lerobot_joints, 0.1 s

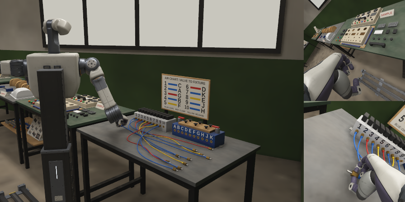R joints -29 22 8 116 -6 -65 68, 343 -410 25, 9 9 -99, 56 -83 -2, 1, tips 18 35 106, 19 57 106, 7 44 64, -10 42 56, -22 41 51. L joints 89 68 -94 127 54 -69 66, 502 253 317, 0 0 -100, -100 0 0, 15, tips 17 -25 106, 17 -68 107, 6 -44 74, -10 -40 66, -21 -39 60. Torso joints 884. Base. Camera -1789 -329 728, 96 -15 -22, -15 -99 0
{"right_j1.pos": -28.9, "right_j2.pos": 21.6, "right_j3.pos": 8.3, "right_j4.pos": 115.6, "right_j5.pos": -6.4, "right_j6.pos": -65.0, "right_j7.pos": 67.8, "right_grip.pos": 1, "right_thumb_x.pos": 17.5, "right_thumb_y.pos": 34.6, "right_thumb_z.pos": 106.0, "right_index_x.pos": 18.7, "right_index_y.pos": 57.2, "right_index_z.pos": 106.2, "right_middle_x.pos": 6.5, "right_middle_y.pos": 44.4, "right_middle_z.pos": 63.6, "right_ring_x.pos": -9.8, "right_ring_y.pos": 41.9, "right_ring_z.pos": 56.3, "right_little_x.pos": -21.8, "right_little_y.pos": 41.5, "right_little_z.pos": 51.2, "left_j1.pos": 89.2, "left_j2.pos": 67.9, "left_j3.pos": -93.6, "left_j4.pos": 126.9, "left_j5.pos": 53.6, "left_j6.pos": -69.3, "left_j7.pos": 66.4, "left_grip.pos": 16, "left_thumb_x.pos": 17.0, "left_thumb_y.pos": -25.4, "left_thumb_z.pos": 106.3, "left_index_x.pos": 17.2, "left_index_y.pos": -68.3, "left_index_z.pos": 107.4, "left_middle_x.pos": 6.5, "left_middle_y.pos": -43.5, "left_middle_z.pos": 74.5, "left_ring_x.pos": -10.0, "left_ring_y.pos": -39.8, "left_ring_z.pos": 66.2, "left_little_x.pos": -20.9, "left_little_y.pos": -38.7, "left_little_z.pos": 59.5, "t1.pos": 884.3, "forward.pos": 0.0, "left.pos": 0.0, "turn_left.pos": 0.0}

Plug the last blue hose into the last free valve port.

{"right_j1.pos": -27.5, "right_j2.pos": 18.6, "right_j3.pos": 13.4, "right_j4.pos": 119.7, "right_j5.pos": -4.0, "right_j6.pos": -73.9, "right_j7.pos": 71.2, "right_grip.pos": 0, "right_thumb_x.pos": 21.8, "right_thumb_y.pos": 59.3, "right_thumb_z.pos": 88.6, "right_index_x.pos": 23.8, "right_index_y.pos": 35.1, "right_index_z.pos": 90.5, "right_middle_x.pos": 6.5, "right_middle_y.pos": 44.6, "right_middle_z.pos": 63.2, "right_ring_x.pos": -9.9, "right_ring_y.pos": 42.2, "right_ring_z.pos": 55.8, "right_little_x.pos": -21.5, "right_little_y.pos": 41.6, "right_little_z.pos": 50.7, "left_j1.pos": 89.2, "left_j2.pos": 67.8, "left_j3.pos": -93.6, "left_j4.pos": 126.9, "left_j5.pos": 53.6, "left_j6.pos": -69.3, "left_j7.pos": 66.5, "left_grip.pos": 17, "left_thumb_x.pos": 16.4, "left_thumb_y.pos": -24.6, "left_thumb_z.pos": 106.3, "left_index_x.pos": 17.0, "left_index_y.pos": -68.7, "left_index_z.pos": 107.0, "left_middle_x.pos": 6.5, "left_middle_y.pos": -43.5, "left_middle_z.pos": 74.6, "left_ring_x.pos": -10.0, "left_ring_y.pos": -39.7, "left_ring_z.pos": 66.2, "left_little_x.pos": -20.6, "left_little_y.pos": -38.8, "left_little_z.pos": 59.6, "t1.pos": 884.3, "forward.pos": 0.0, "left.pos": 0.0, "turn_left.pos": 0.0}
